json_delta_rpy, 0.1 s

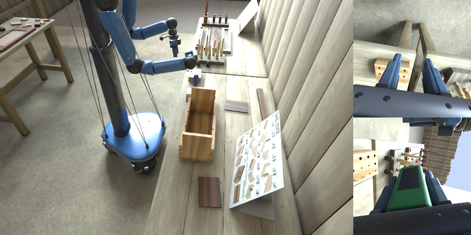R 448 102 229, -10 94 -33, -32 28 91, 46. L 325 241 160, 12 1 -99, -1 100 1, 40. Base. Camera 593 -1278 993, -12 71 -69, 99 17 -1

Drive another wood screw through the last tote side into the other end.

{"right": {"position": {"x": -16.2, "y": -7.9, "z": 2.3}, "rotation": {"roll": 5.4, "pitch": -0.6, "yaw": -4.3}, "grip": 0.39}}
